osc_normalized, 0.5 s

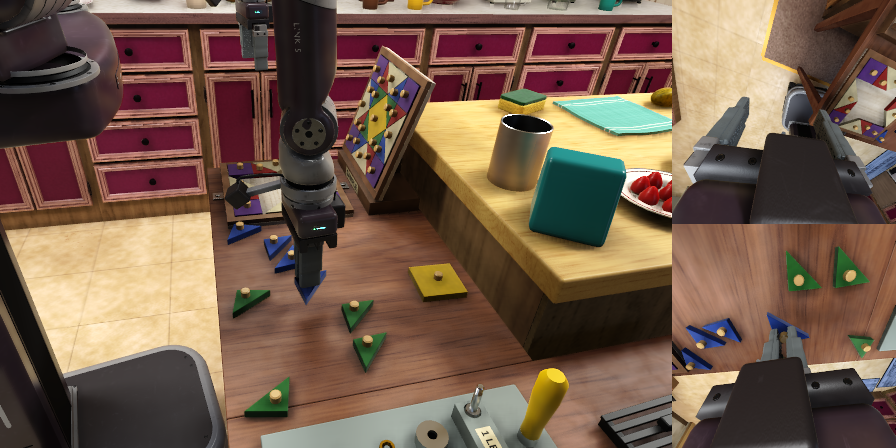R 334 -337 68, 1 -1 -100, -10 -100 1, 12. L 449 282 197, 1 0 -100, 0 -100 0, 94. Base. Camera 132 -820 502, 37 74 -55, 91 -42 5

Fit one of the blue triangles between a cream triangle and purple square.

[0.305, 0.657, 0.034, 0.003, 0.008, 0.808, 1.00, 0.000, 0.003, -0.001, 0.000, 0.000, 0.000, -1.00, 0.000, 0.000, 0.000]
